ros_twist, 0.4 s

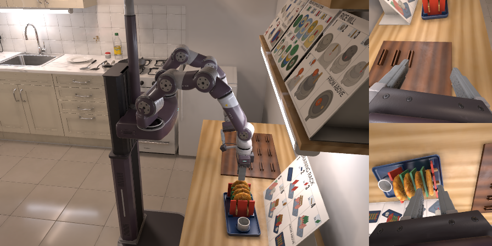R 495 -297 157, 0 0 -100, -8 100 0, 33. L 467 54 114, 16 -71 -68, -97 2 -25, 94. Base. Camera 384 -1429 998, -11 88 -46, 99 13 0

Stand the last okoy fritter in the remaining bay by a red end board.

right_twist: {linear: {x: 0.001, y: 0.082, z: 0.131}, angular: {x: 0.01, y: 0.01, z: 0.02}}
right_gripper: {position: 0.093}
left_twist: {linear: {x: 0.000, y: 0.000, z: 0.000}, angular: {x: 0.00, y: 0.00, z: 0.00}}
left_gripper: {position: 0.094}
cmd_vel: {linear: {x: 0.000, y: 0.000}, angular: {z: 0.000}}
